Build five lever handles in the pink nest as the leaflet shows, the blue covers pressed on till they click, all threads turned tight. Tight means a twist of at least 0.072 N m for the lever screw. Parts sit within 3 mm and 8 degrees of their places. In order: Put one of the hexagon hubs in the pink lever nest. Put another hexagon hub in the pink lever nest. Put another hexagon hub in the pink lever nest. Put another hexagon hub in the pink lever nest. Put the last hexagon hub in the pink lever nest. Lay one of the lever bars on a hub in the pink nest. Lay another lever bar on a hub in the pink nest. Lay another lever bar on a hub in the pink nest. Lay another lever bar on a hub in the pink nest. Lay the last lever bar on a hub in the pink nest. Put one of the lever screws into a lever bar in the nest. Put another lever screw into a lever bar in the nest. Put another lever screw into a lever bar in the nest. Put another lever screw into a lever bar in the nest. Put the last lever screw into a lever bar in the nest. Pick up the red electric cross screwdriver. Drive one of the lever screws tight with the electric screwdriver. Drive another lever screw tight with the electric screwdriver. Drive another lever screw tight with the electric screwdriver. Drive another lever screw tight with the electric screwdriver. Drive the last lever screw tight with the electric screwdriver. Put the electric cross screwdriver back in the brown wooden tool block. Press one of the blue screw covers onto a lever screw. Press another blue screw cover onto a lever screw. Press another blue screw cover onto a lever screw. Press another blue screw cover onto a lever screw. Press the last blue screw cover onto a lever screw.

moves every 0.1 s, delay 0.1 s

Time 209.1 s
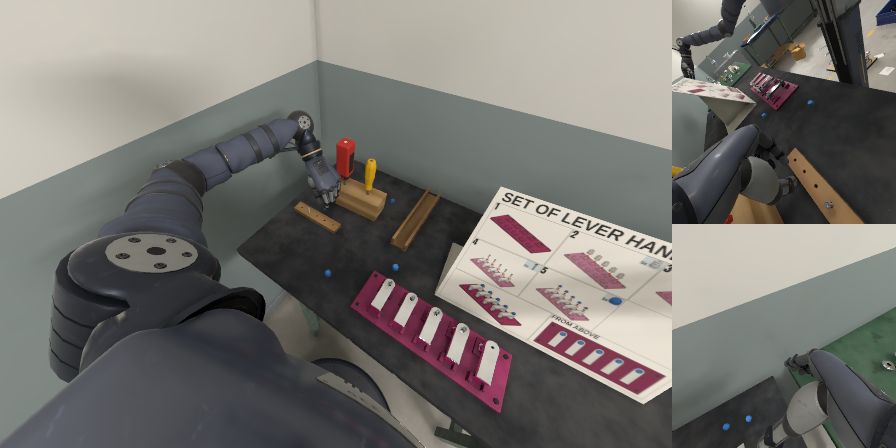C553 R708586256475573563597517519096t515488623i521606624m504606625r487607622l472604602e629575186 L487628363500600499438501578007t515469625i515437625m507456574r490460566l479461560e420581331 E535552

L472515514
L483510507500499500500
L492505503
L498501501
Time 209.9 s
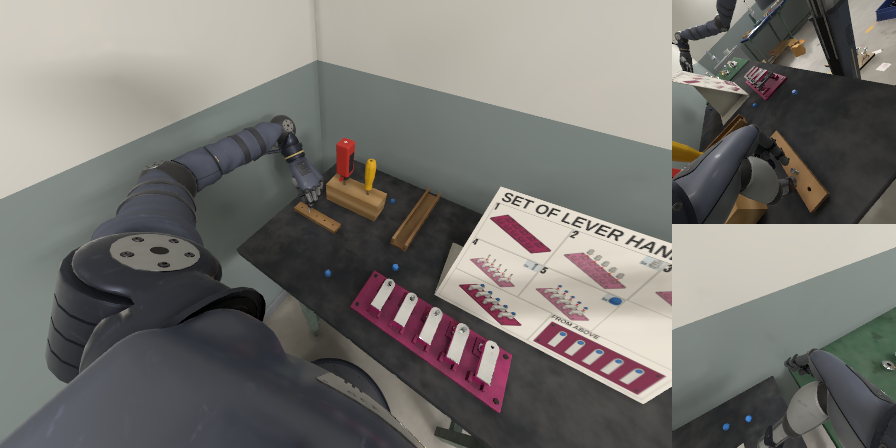C553 R708586256475573563597517519096t515488623i521606624m504606625r487607622l472604602e629575186 L476634369500600500436500577007t515469625i515437625m507456574r490460566l479461560e416580329 E535552

L502505498
L503510496
L502512497
L501510499
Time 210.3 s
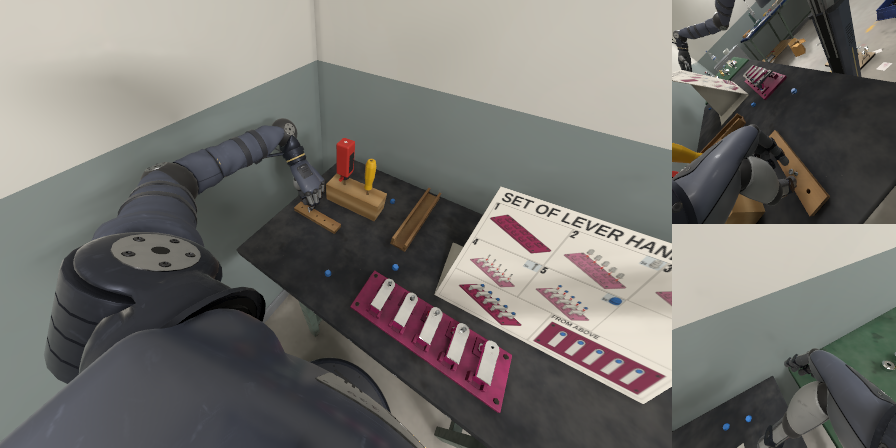C553 R708586256475573563597517519096t515488623i521606624m504606625r487607622l472604602e629575186 L477636368500600500436500577007t515469625i515437625m507456574r490460566l479461560e416581329 E535552

L500506500
hold
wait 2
Lt500494500i500503501
hold
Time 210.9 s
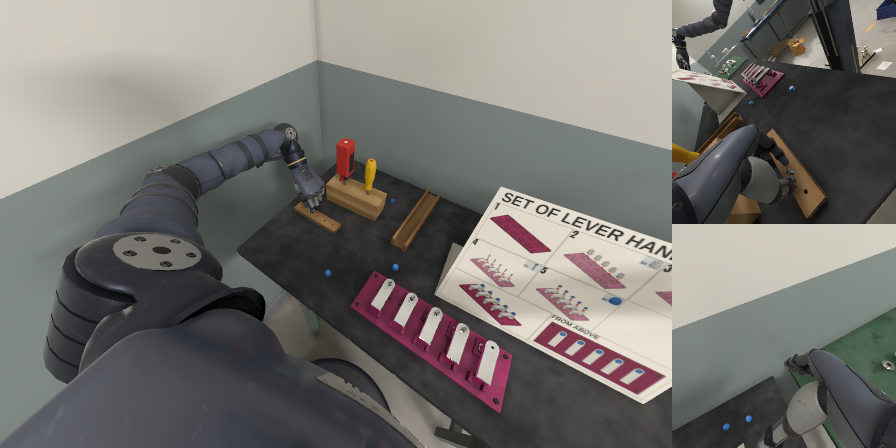C553 R708586256475573563597517519096t515488623i521606624m504606625r487607622l472604602e629575186 L478638368500600500436500577007t515469625i515437625m507456574r490460566l479461560e417582329 E535552

Lt500494500i500504500
Lt500495500i501507500
Lt500495500
Lt500498499i500502499
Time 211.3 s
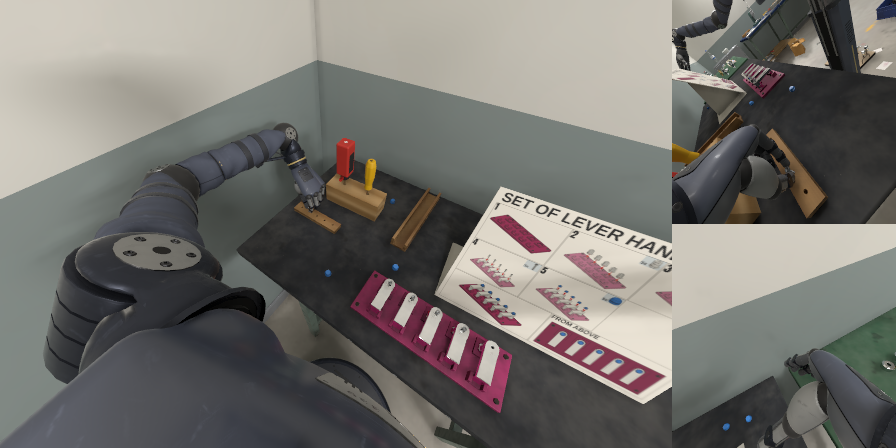C553 R708586256475573563597517519096t515488623i521606624m504606625r487607622l472604602e629575186 L478638368500600500436500577000t515463625i516441626m507456574r490460566l479461560e417582329 E535552

Li500502499m500501499r500500499l500500499
Lm500501498
Lr500500498
Ll500500499
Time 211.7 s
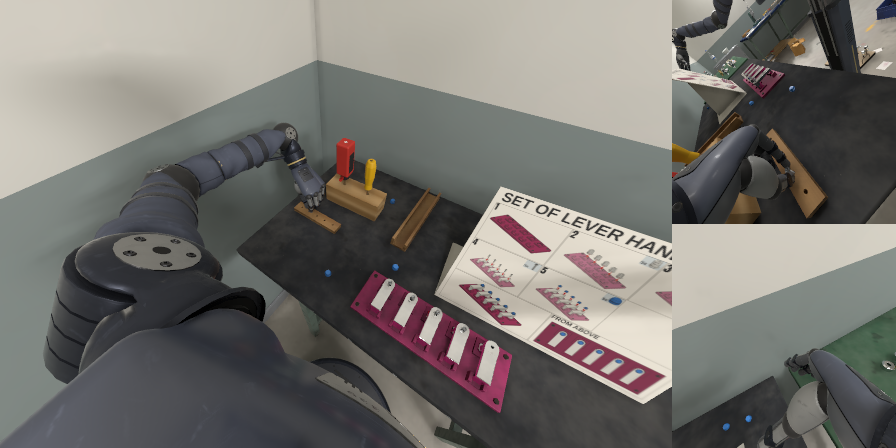C553 R708586256475573563597517519096t515488623i521606624m504606625r487607622l472604602e629575186 L478638368500600500436500577000t515463624i516442626m507457573r490460565l479461559e417582329 E535552

hold
hold
L500494500
L502487499
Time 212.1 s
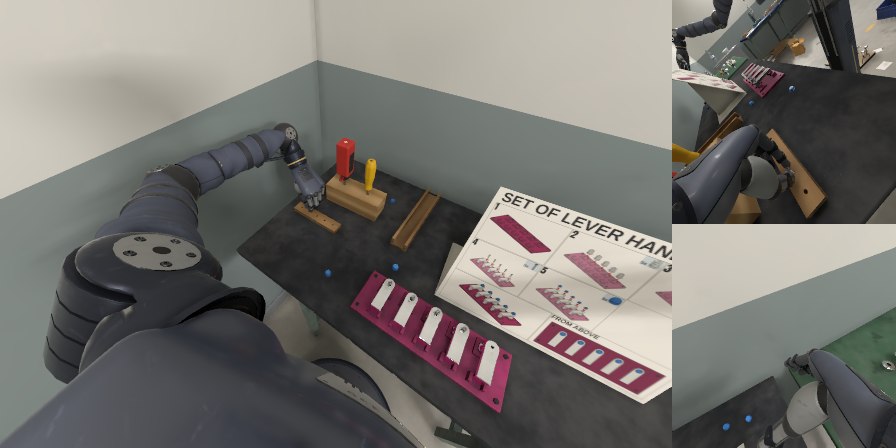C553 R708586256475573563597517519096t515488623i521606624m504606625r487607622l472604602e629575186 L478638368500600500436500577000t515463624i516442626m507457572r490460564l479461558e417582329 E535552

L511484493500502500500
L522484485500504500500
L534486475500506500500
L543488469499507500500e515504507
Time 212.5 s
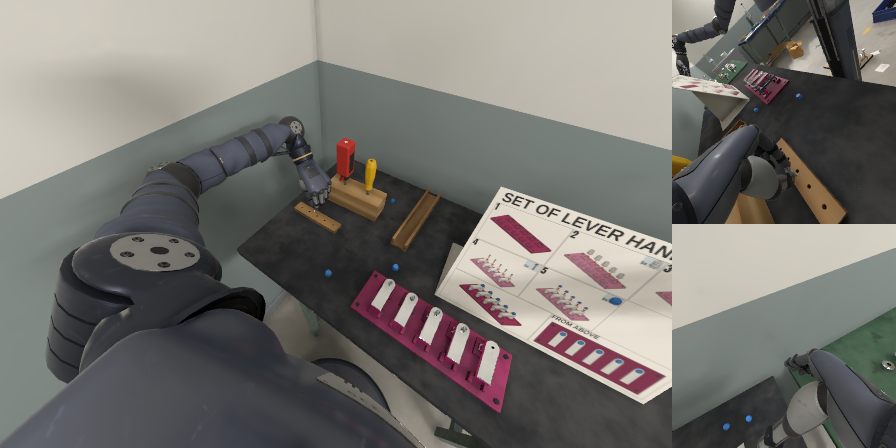C553 R708586256475573563597517519096t515488623i521606624m504606625r487607622l472604602e629575186 L484632363500600500439500579000t515463624i516442626m507457572r490460564l479461558e418581329 E535552

L545491467499506500500
L542492467500506500500
L540494466500506499500
L541494465500505499500
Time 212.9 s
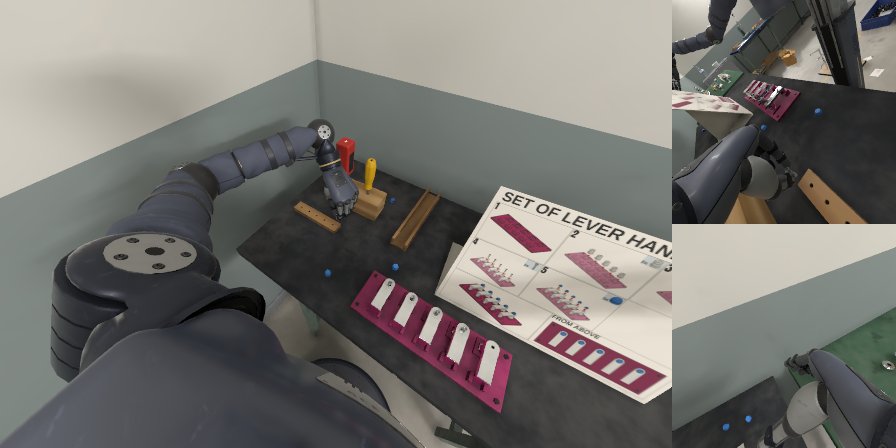C553 R708585257475573563597517519096t515488623i521606624m504606625r487607622l472604602e629574186 L503627349500600500447500585000t515463624i516442626m507457572r490460564l479461558e425584332 E535552

L543495463499504500500
L545495461499504500500
L545495460500504499500e535508505
L545495459500504499500
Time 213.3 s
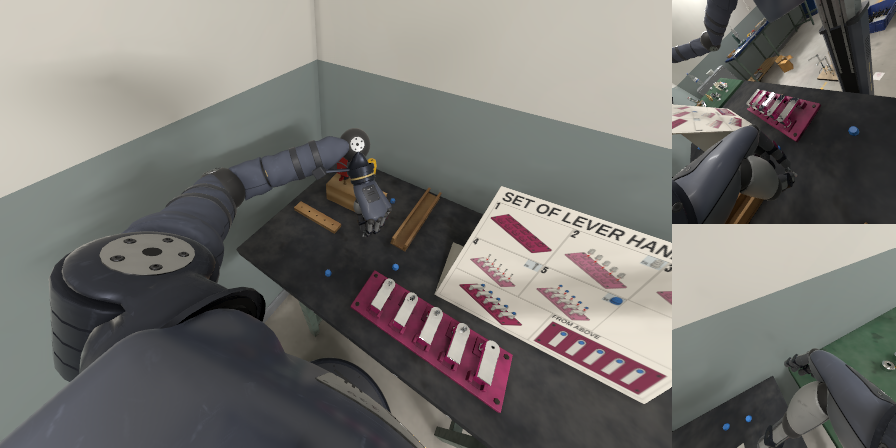C553 R708585256475573563597517519096t515488623i521606624m504606625r487607622l472604602e629574186 L522625333500600500453500588000t515463624i516442626m507457572r490460564l479461558e438589335 E535552

L544495458
L544495458500501499500
L545496458
L545495458
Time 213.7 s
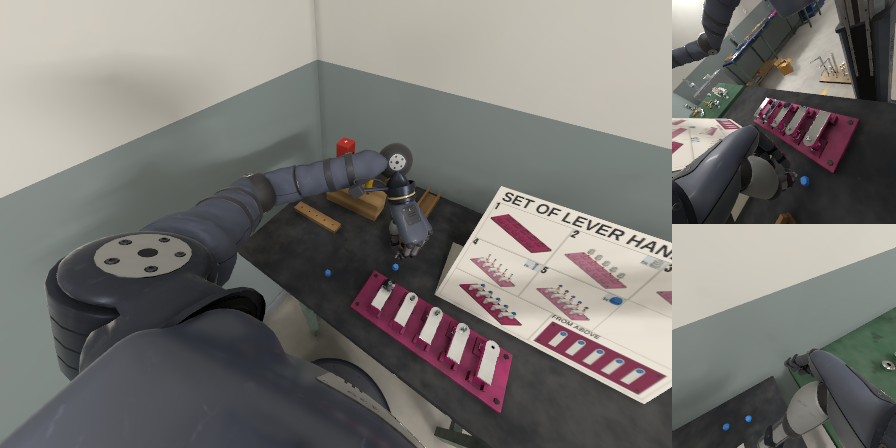C553 R708585256475573563597517519096t515488623i521606624m504606625r487607622l472604602e629574186 L542623315501600500456500590000t515463624i516442626m507457572r490460564l479461558e455592336 E535552

L544495458500499500500
L543496457500498500500
L542497457500497499500
L541498455500496499500e542499485
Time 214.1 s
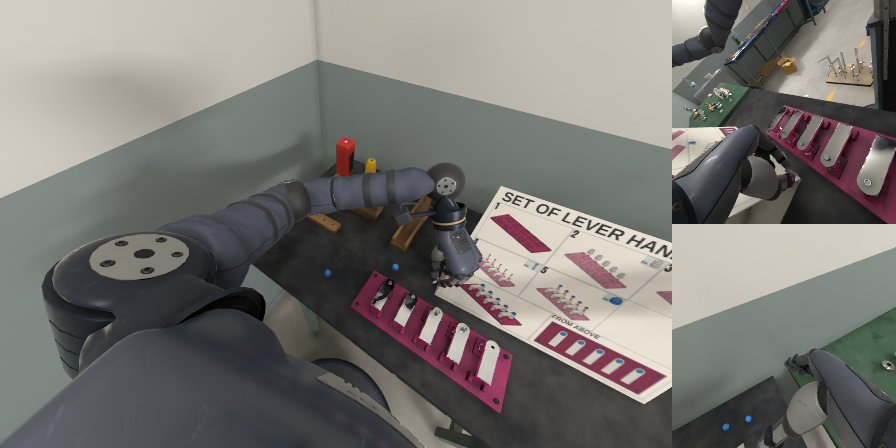C553 R708585256475573563597517519096t515488623i521606624m504606625r487607622l472604602e629574186 L561622297500600500454500589000t515463624i516442626m507457572r490460564l479461558e475594332 E535552

L539500454500495499500
L536502453500495499500
L529506456
L521509462500498499500
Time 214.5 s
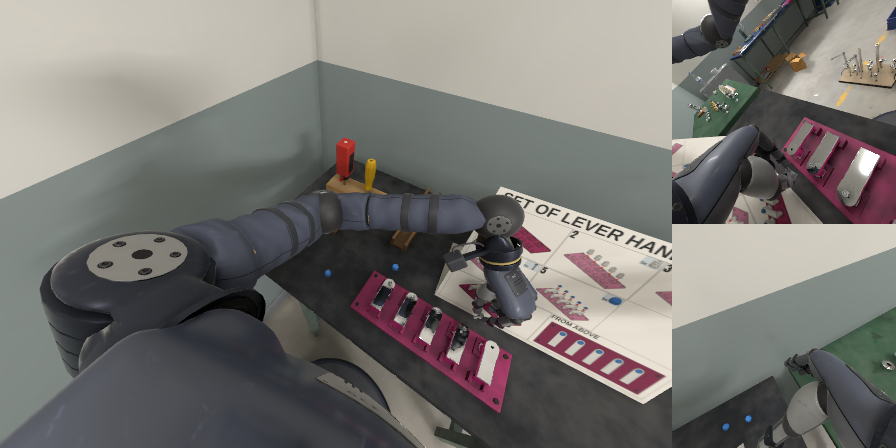C553 R708586256475573563597517519096t515488623i521606624m504606625r487607622l472604602e629575186 L577622277501600500449500586000t515463624i516442626m507457572r490460564l479461558e493595325 E535552

L512508473
L506505484
L502503493
hold
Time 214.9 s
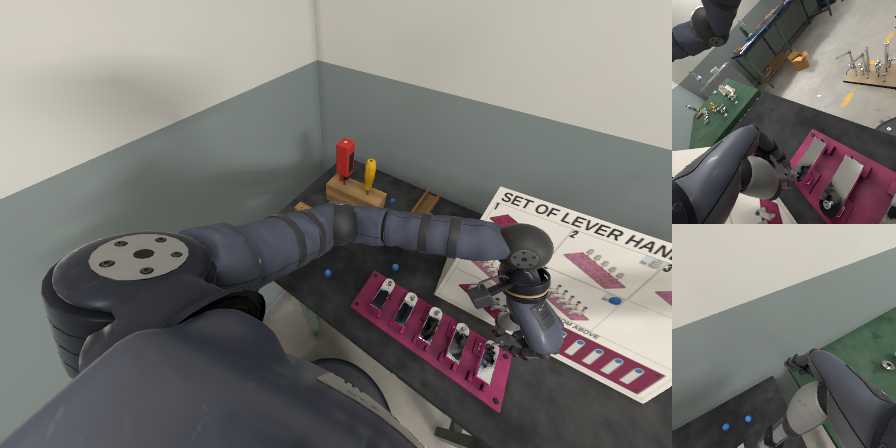C553 R708586257475573563597517519096t515488623i521606624m504606625r487607622l472604602e629575186 L583625267501600500448500585000t515463624i516442626m507457572r490460564l479461558e501596318 E535552

hold
hold
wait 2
L499500501
hold
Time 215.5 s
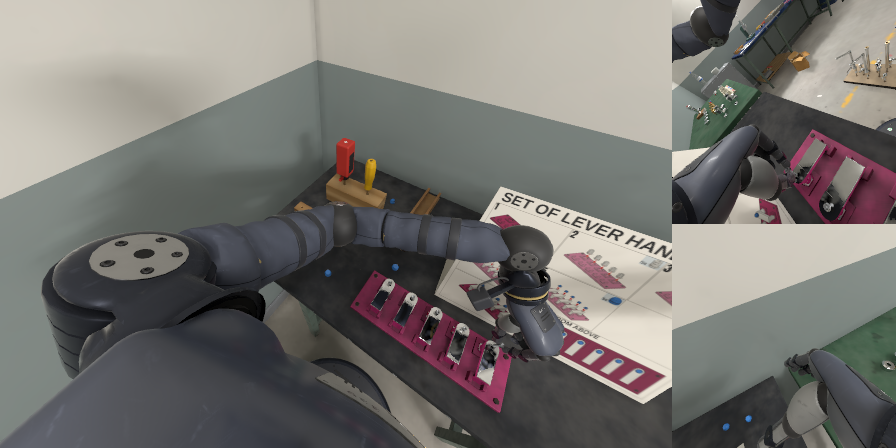C553 R708586257475573563597517519096t515488623i521606624m504606625r487607622l472604602e629575186 L583626267501600500448501585000t515463624i516442626m507457572r490460564l479461558e501597318 E535552

hold
hold
L499500501494500499500
L498501502488500497500
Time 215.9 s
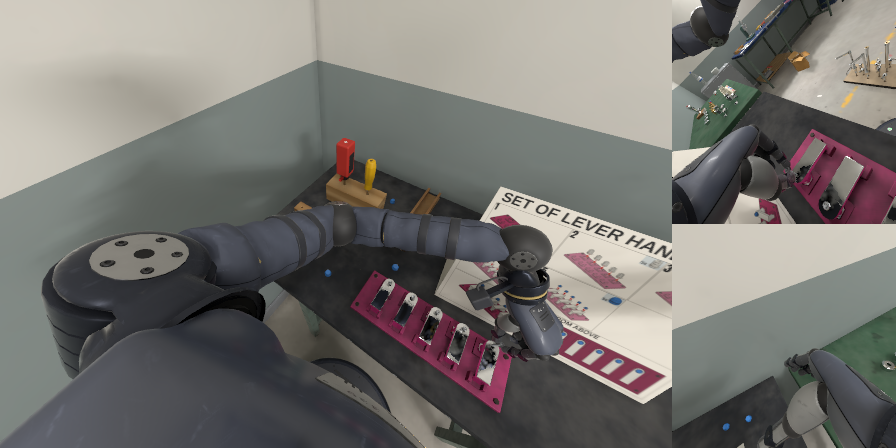C553 R708586257475573563597517519096t515488623i521606624m504606625r487607622l472604602e629575186 L582626267501600500448501585000t515463624i516442626m507457572r490460564l479461558e501597318 E535552

L498502503491500497500
L499503502497500499500
L500503500
L501504499
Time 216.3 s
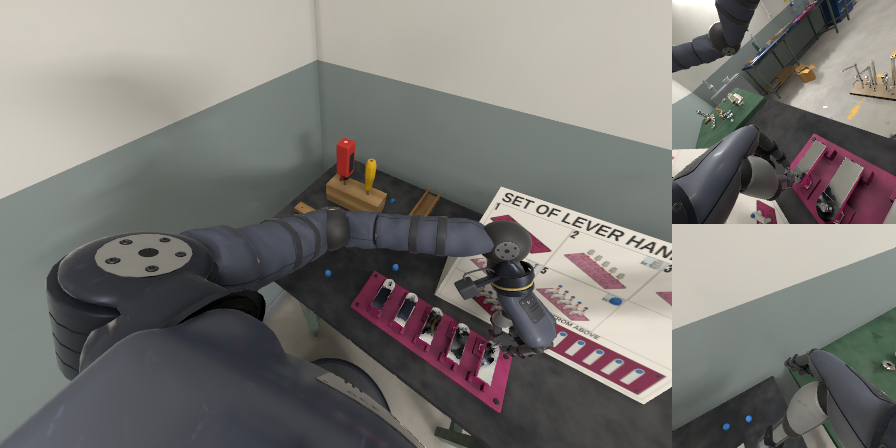C553 R708586256475573563597517519096t515488623i521606624m504606625r487607622l472604602e629575185 L582626267505599489448512585000t515463624i516442626m507457572r490460564l479461558e497600318 E535552

L500505499
L500506500
L499506500
L499506500
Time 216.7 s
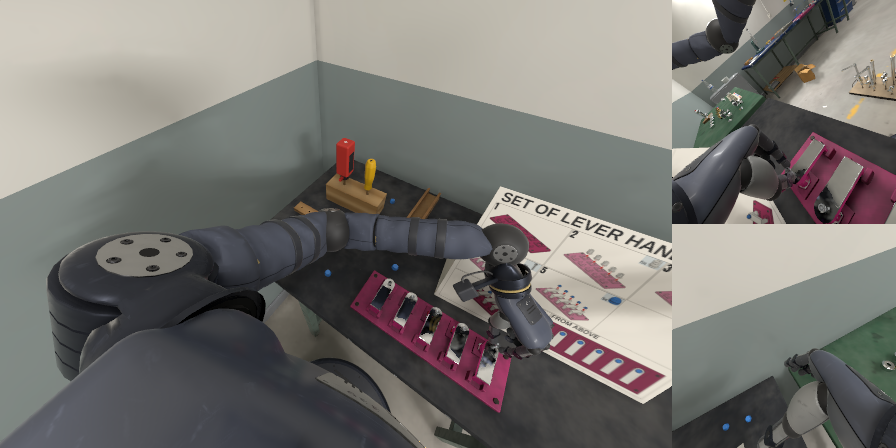C553 R708586257475573563597517519096t515488623i521606624m504606625r487607622l472604602e629575186 L582629267504599489448512585000t515463624i516442626m507457572r490460564l479461558e497601317 E535552

L500506500
L500505500
L500503500
hold
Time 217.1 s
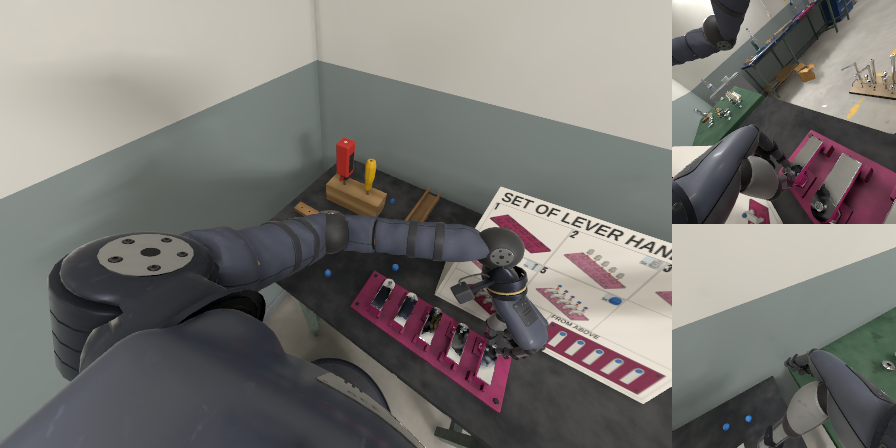C553 R708586257475573563597517519096t515488623i521606624m504606625r487607622l472604602e629575186 L582631267504599489448512585000t515463624i516442626m507457572r490460564l479461558e496602317 E535552

hold
hold
Lt500499500i500501500
L500499500t500499500i500501500
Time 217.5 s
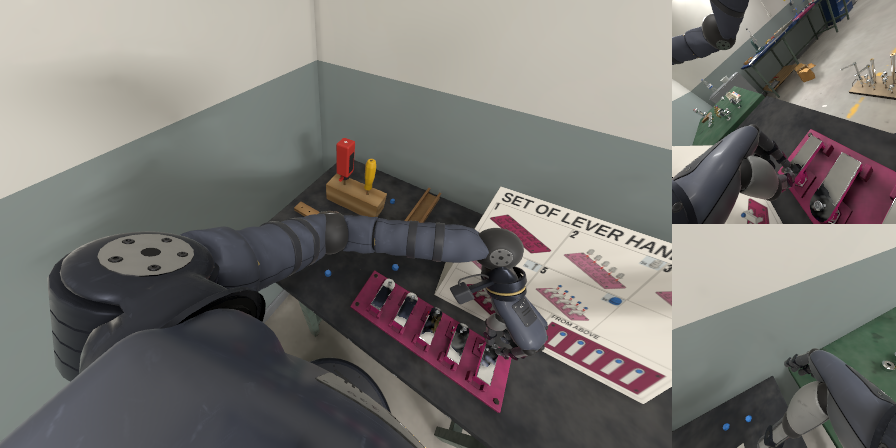C553 R708586256475573563597517519096t515488623i521606624m504606625r487607622l472604602e629575186 L582631267504599489448512585000t515463624i516442626m507457572r490460564l479461558e496602317 E535552

L500498500t500502500i500499500
L499497500t500503500i500497500
L499493500t500504500i499495500
L500489500
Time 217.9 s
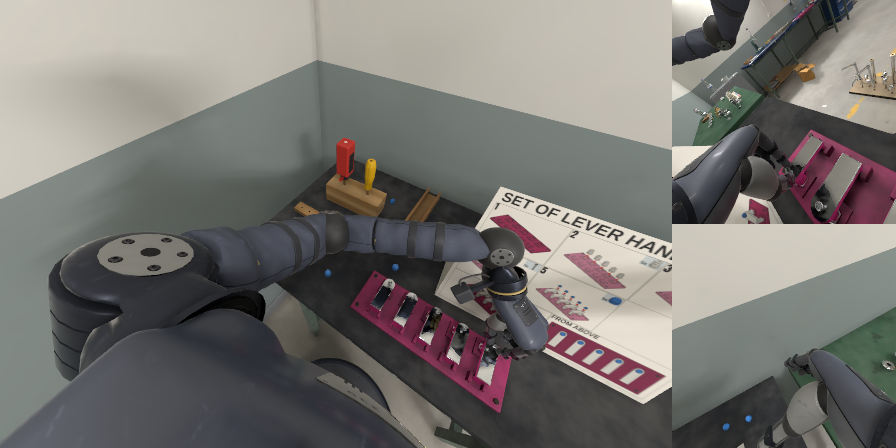C553 R708586256475573563597517519096t515488623i521606624m504606625r487607622l472604602e629575186 L582631267504599489448512585001t514465625i516441626m507457572r490460564l479461558e497602317 E535552

L500487500i500498499m500500501r500500501l500500501
L500488500r500500502
L500492500m500500502
Ll500500501
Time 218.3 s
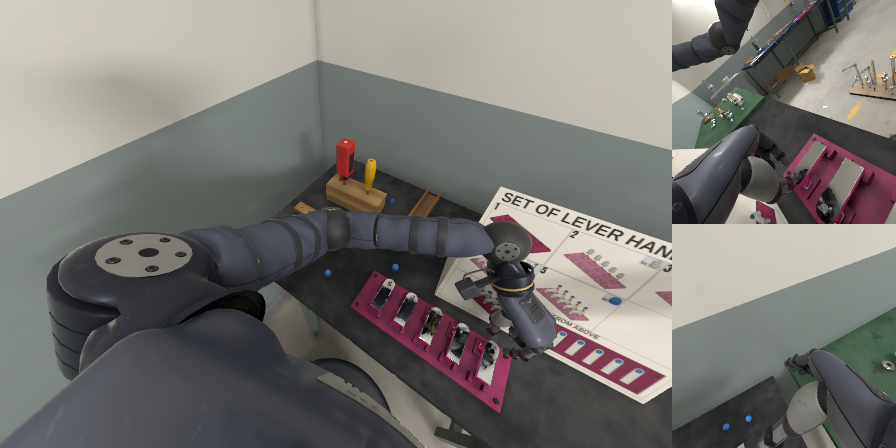C553 R708586257475573563597517519096t515488623i521606624m504606625r487607622l472604602e629575186 L582626267504599489448512585005t514468625i516438625m507457573r490460565l479461559e497600318 E535552

Li500501500
Li500501500
Li499500500
Lt500505501i500493502m499500504
Lt500518502i501480502m498495522
Lt500533501i503471502m498473543
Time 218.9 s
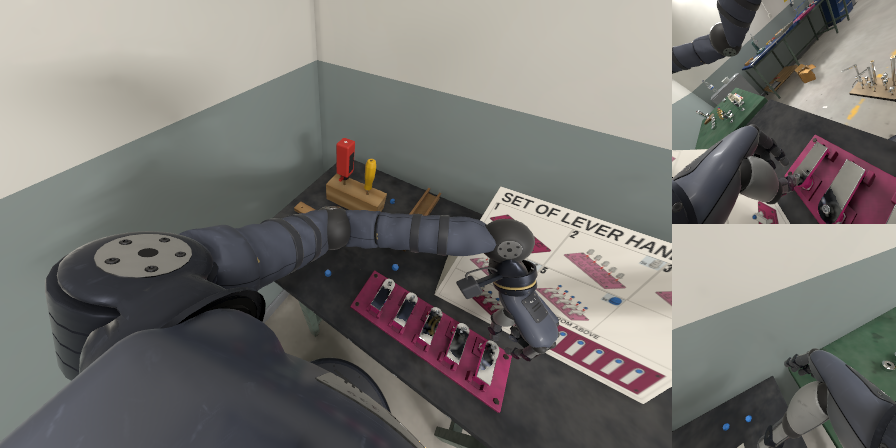C553 R708586257475573563597517519096t515488623i521606624m504606625r487607622l472604602e629575186 L582625267504599489448512585006t514468625i515437626m506457575r490460566l478461560e498600318 E535552

Lt501535499i507466498m500449544
Lt501528496i504477497m502443527
Li503486497m501467508
Li503495498m501483500
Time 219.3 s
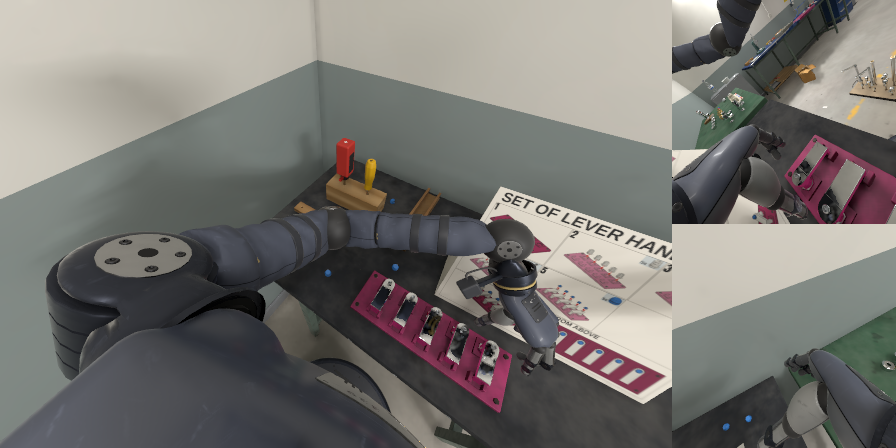C553 R708586257475573563597517519096t515488623i521606624m504606625r487607622l472604602e629575186 L582625267504599489448512585085t515506625i521400626m505411625r490460566l478461560e498600318 E535552

hold
L499499501t500492501i502503500m500503499
L497498505500499500500t500483502i501510500m500511500
L494495511t500484501m500512500
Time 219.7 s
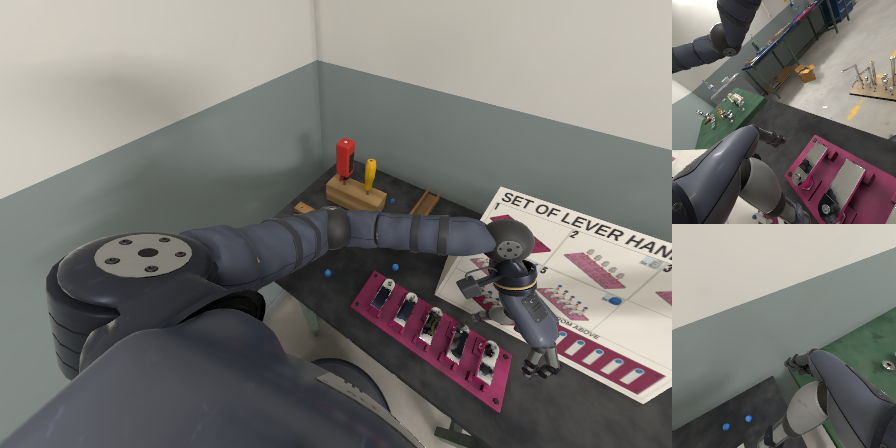C553 R708586257475573563597517519096t515488623i521606624m504606625r487607622l472604602e629575186 L582625267504599489448512585096t515510623i524399626m506396625r490460566l478461560e498600318 E535552

L488491522500499500500t500488500m500512500
L482487534501498500500t500496500i500507499m500505500
L477483544t500497500i500504500m500505500
L473480549501499501500i500505500m500504500
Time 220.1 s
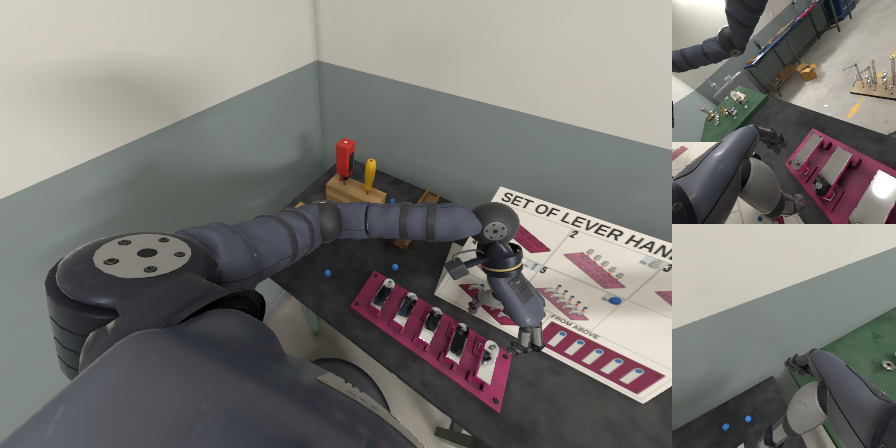C553 R708586257475573563597517519096t515488623i521606624m504606625r487607622l472604602e629575186 L577621277505599490446511583068t515493624i524409625m506411625r490460566l478461560e492599323 E535552

L471479551501498501500t500496500i499500500m500502500
L471479552501498501500t500488499i499504500m500505499r500500498l501500498e469483522
L470479552501498501500t500498500i500501500m500502500r499500500l501500500
L470478551502497501500t500503500m500501500
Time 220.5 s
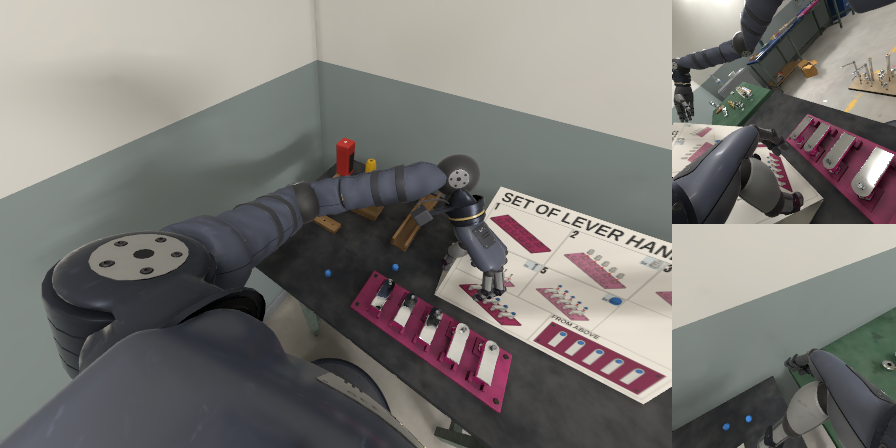C553 R708586257475573563597517519096t515488623i521606624m504606625r487607622l472604602e629575186 L565613298504600491444510582059t515489624i523413626m506414625r490460566l479461559e479593332 E535552

L469479550502496502500m500498500r500500501l500500501
L469478550501496502500m500499500
L469478550501495501500
L469478549502494501500
